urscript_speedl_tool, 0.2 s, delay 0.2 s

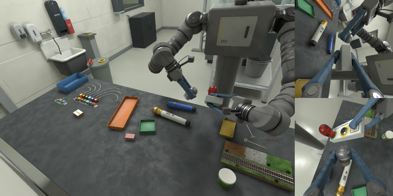R 173 475 645, 53 83 -17, -12 -12 -99, 42. L 254 475 575, -41 29 86, 38 -81 45, 30. Camera 661, -7 60 80, 99 11 0

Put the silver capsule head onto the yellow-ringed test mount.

speedl(in_tool([0.117, -0.009, 0.039, 0.13, 0.28, -0.66]), a=5) # right
rq_move(188) # right
speedl(in_tool([0.000, 0.000, 0.000, 0.00, 0.00, 0.00]), a=5) # left
rq_move(215) # left
